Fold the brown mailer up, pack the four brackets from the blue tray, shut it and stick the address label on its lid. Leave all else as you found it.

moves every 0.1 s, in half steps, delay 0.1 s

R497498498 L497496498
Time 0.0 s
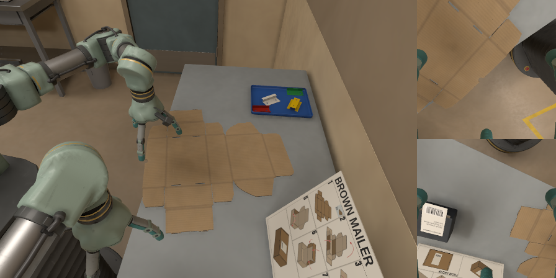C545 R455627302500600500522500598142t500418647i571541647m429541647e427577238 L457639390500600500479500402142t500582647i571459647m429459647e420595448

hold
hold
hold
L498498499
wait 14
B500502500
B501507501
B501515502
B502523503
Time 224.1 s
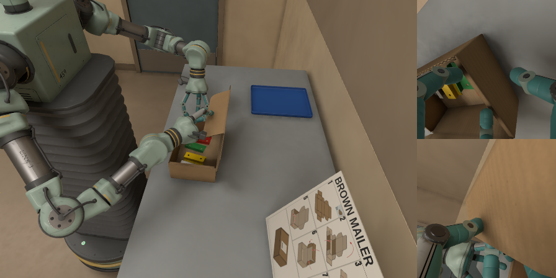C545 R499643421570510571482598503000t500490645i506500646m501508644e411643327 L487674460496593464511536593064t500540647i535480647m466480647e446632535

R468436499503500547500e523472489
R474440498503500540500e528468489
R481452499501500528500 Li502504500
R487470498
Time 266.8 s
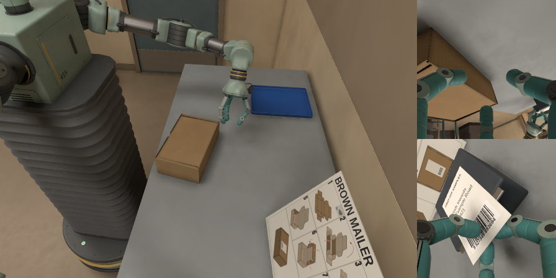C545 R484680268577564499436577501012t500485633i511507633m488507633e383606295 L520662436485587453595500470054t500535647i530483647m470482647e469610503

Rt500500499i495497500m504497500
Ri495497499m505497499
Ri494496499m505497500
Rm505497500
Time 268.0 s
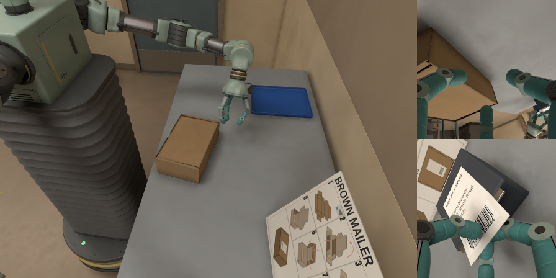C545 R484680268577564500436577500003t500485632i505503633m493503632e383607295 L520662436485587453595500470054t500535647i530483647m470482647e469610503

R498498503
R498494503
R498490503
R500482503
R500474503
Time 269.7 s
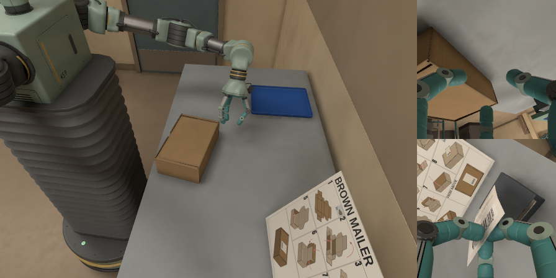C545 R481648268577564500436577500000t500489632i505502633m494502632e372589291 L520662436485587452595500470054t500535647i530483647m470482647e469610503

Ri486493489m513494490
Rt500509494i485493488m514493489
Ri484492487m515493488
Rt500510493i484492486
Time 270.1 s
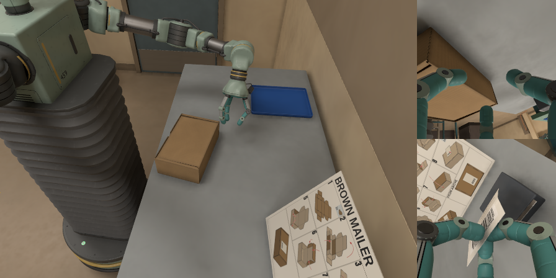C545 R482648268577564500436577500000t500489632i505502633m494502632e372589291 L520662436485587453595500470054t500535647i530483647m470482647e469610503

R496494505i483491485m516492486
R498494506t500511492
Rt500512492i482491484m517492485
Rt500512491i481490483
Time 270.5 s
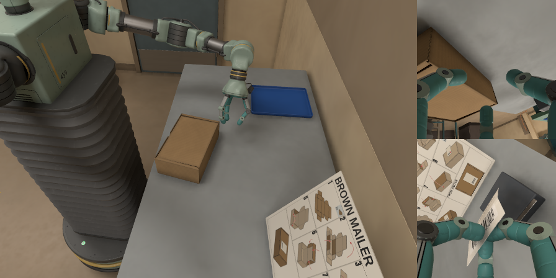C545 R482648269577564500436577500000t500489632i505502633m494502632e372589291 L520662436485587453595500470054t500535647i530483647m470482647e469610503

Rm518491484
Rt500513491i480490482m519491483
Rt500513490i480489481m519490482
R504488511500502500500t500514489i479489480m520490481 L495494504501500498500t500495500i496502500m504503500
R519470524i479489479m520490480 L490488503507498498500
R542456551500504500500t500515488i478488478 L488482503511498496500t500495500i496502500m504502500
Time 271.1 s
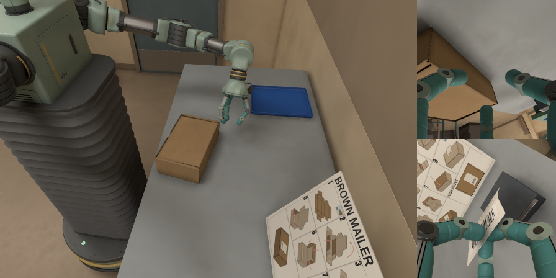C545 R483647270577564500436577501000t500490632i505502633m494502632e372589291 L519661436485587453595500470047t500531647i528484647m472484647e469610504

R569448585500506500500i478488477m521489479 L485476504516500495500t500493498i492505497m508504497
R586452616500508500500i477488477m522489478 L485476507516500495500t500499500i498501500m501501500
R593460633500508500500t500516487i477487476m522488477 L485476507518500496500
R589468645498508499500i476487475 L481478506519500494500
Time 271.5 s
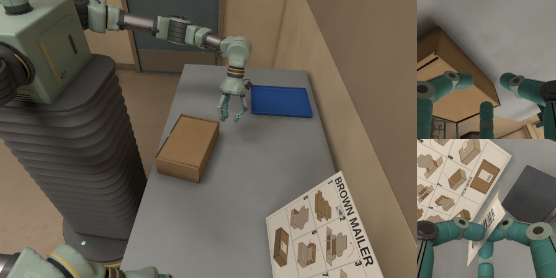C545 R495640285576565497435576503000t500490632i505502633m494502632e380588291 L517658437488591461595500470040t500528646i524486646m476486646e470607505

R582474652498510499500t500517486i476487474m523488475 L471480506523500492500
R573476658498510499500e604506527 L460484508526500492500
R562478662500510500500t500518485i475486472m524487474e603506531 L453486510529500491500
R551482664500510500500m524487473e610502539 L452486512532500491500
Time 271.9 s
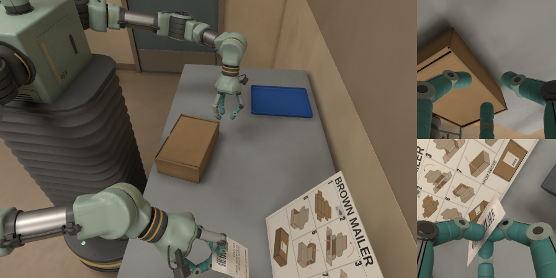C545 R508636310576565493435576506000t500490632i505502633m494502632e395589295 L513656438492596474595500470041t500529647i525486646m475486647e471603506

R540488668500508500500t500518484i474486471m525487472e607508544 L452488512532500491500
R528492672498508499500e612504553 L457490511529500491500
R518492675500508497500e611502559 L465492507522500494500
R506496664500508497500e609470565 L475494507515500496500e504490488
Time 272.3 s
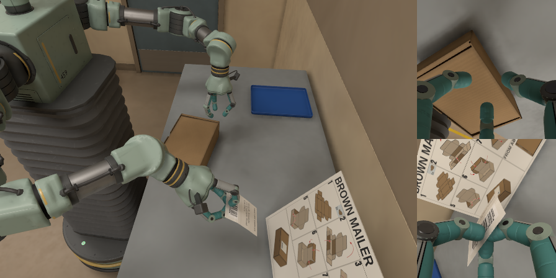C545 R514635337576565490436576509000t500490632i505502633m494502632e412589302 L506655440497599490595499470041t500529647i525486646m475486647e471599506

R495498638500506500500e599426565 L482496504511500498500e502490491
R491496610500504500500e588384570 L486496505507502498500e503494490
R486498589500504500500e579368578 L488498503506502499500
R484500583500506500500e578364597 L489496502506500499500
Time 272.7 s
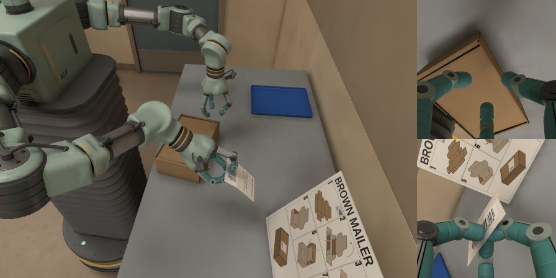C545 R514635357576564488437577511000t500490632i505502633m494502632e427575313 L504654440499600495595500470041t500529647i525486646m475486647e472597506

R476502597e585356634 L488498503507500498500
R468504611499508502500e585372654 L488496503507500498500
R456506627499508502500e583406668 L489498504507500498500
R444510640499510502500e575444662 L492496504
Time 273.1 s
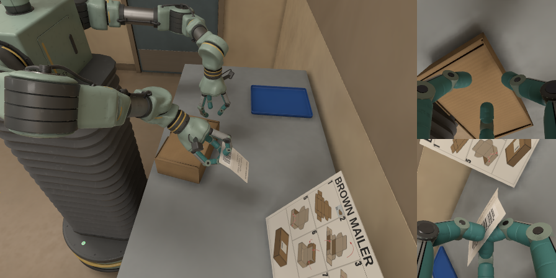C545 R510636374575564485437577512000t500490632i505502633m494502632e440554334 L502654441500600499595500470041t500529647i525486646m475486647e472596505

R431516648499510502500e569478660
R419520651500510500500e563498661
R409526647500508500500e553514664
R401532641500508500500e544524666
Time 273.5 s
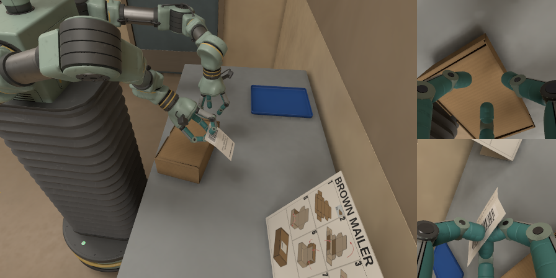C545 R498639398575564481438577516000t500490632i505502633m494502632e451551361 L502654441500600500595500470041t500529647i525486646m475486647e472596505

R398540629500508500500e534536659
R399548614500508500500e525548652
R416554587e516554626
R440554558500506500500
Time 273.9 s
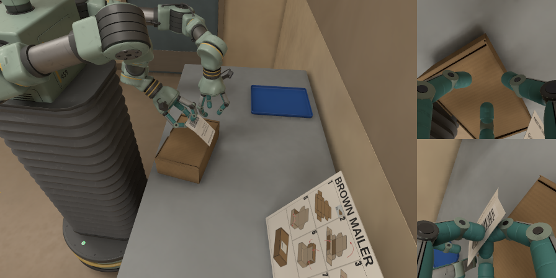C545 R483647418574564478439577518000t500490632i504502633m494502632e456557387 L502654441500600500595500470041t500529647i525486646m475486647e472596505

R466542530
hold
R492508501502500501500
R496500499
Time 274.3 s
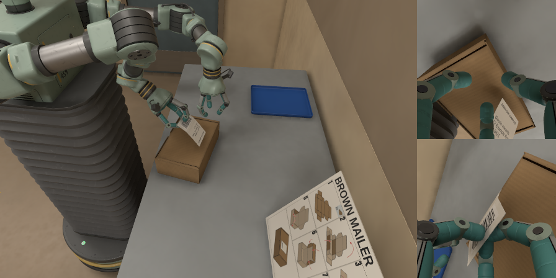C545 R479653422573564477439577519000t500490632i504502633m494502632e456562394 L502654441500600500595500470041t500529647i525486646m475486647e472596505

hold
hold
hold
hold
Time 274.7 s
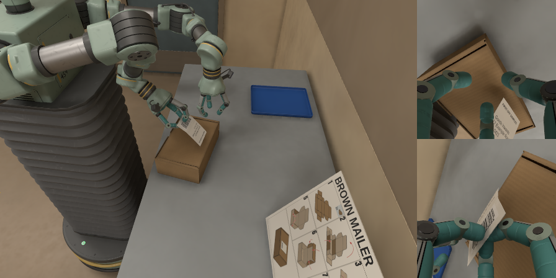C545 R479653422573564477439576519000t500490632i504502633m494502632e456562394 L502654441500600500595500470041t500529647i525486646m475486647e472596505

R498498496
R500500493 L498498496
hold
hold
hold
